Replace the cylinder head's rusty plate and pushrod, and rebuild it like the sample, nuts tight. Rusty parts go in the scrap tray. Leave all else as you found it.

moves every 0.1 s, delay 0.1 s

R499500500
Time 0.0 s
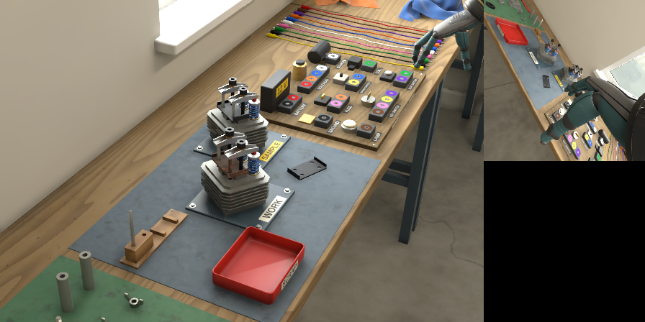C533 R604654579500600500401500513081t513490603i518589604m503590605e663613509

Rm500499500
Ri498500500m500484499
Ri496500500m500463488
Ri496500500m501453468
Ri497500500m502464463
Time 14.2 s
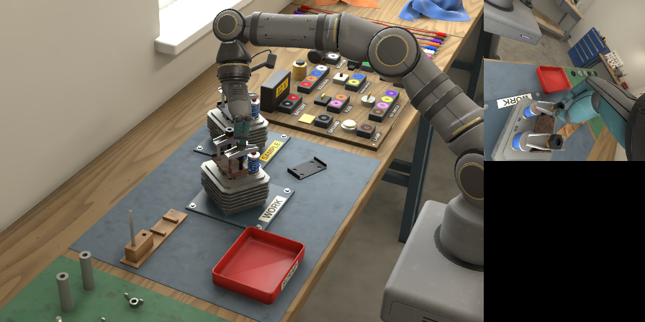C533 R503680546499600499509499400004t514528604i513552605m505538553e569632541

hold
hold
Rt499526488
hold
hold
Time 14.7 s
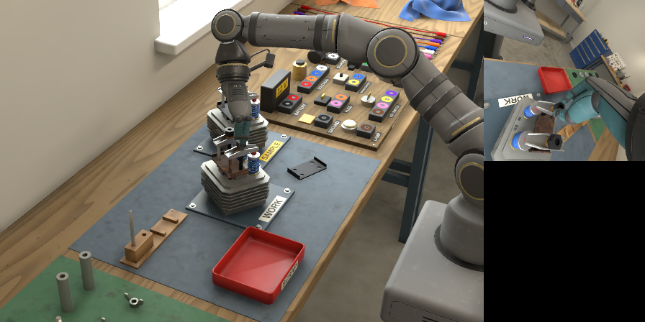C533 R503680546499600500510500400004t514528604i513551605m505538553e569632541

R500499500501504499500t499515495i502486495
R500499500500512499500t500501500i500499500
R500499500500531499500t501499500i500501500
R500499500500549499500t501499500i500501500
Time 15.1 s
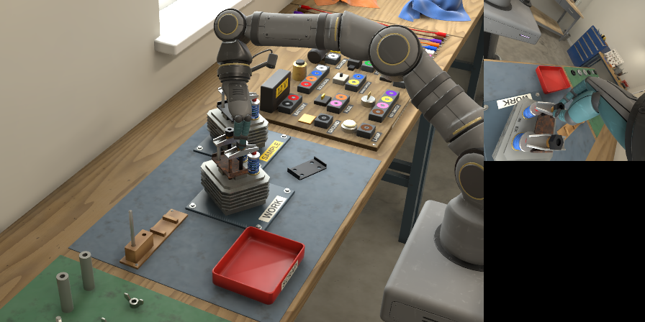C533 R503680546499600499496499400007t514526605i513553605m505538553e572629541

R501500500500562499500t500499499i500502499
R501500500500566499500t500498500i500502500
R501500500500567499500t500495499i500505500m500500502
R501500500500567500500t500495499m500499505
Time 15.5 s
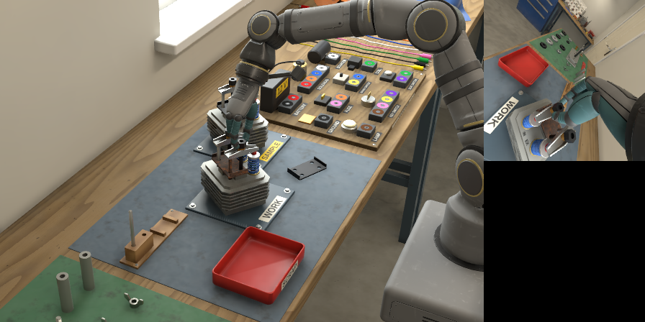C533 R503680546500600500429500430011t513523605i513556605m505538553e588613535

R501500500500567500500t500496500i500502500m500498506
R501501501501566500500t500499500m500499506
R500501501501559500500m500500502
R499500501501552500500m500500502
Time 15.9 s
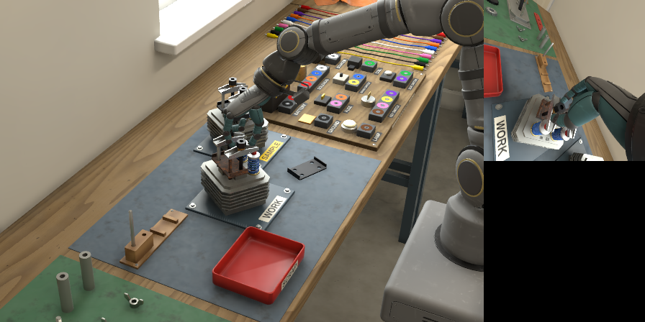C533 R503680546501600500400501502015t513520604i513559605m505536560e594603517

R499499500500546501500m500500502
R499499499500545500500e495496472
R499499500500544500500m500500502
R499499500500546500500e487501479
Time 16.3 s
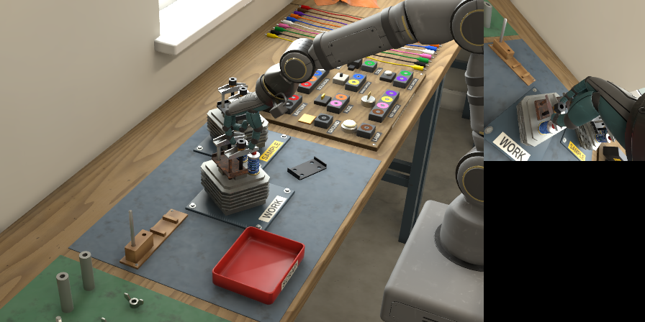C533 R503680545501600499415501553015t513520604i513558605m505536561e593601507

R499499502501553500500
R499499501501561500500
R499499502502566500500
R499499502502568500500
